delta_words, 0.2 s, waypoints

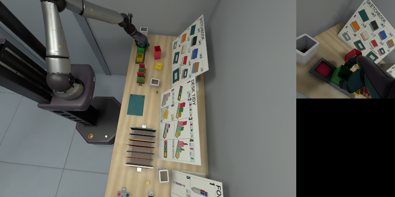R -38 810 731, -5 100 -3, 99 5 -11, 39, tips 15 21 125, 23 75 126, 6 75 125, -10 43 56, -22 42 51. Base. Camera 881, 1 93 36, 100 -1 0

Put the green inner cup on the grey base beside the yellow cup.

R left 4 down 6 near 4 tipaway 2 tipright 3 close 16t501516496i500492499m500493498r500500500l501499501 B500500500
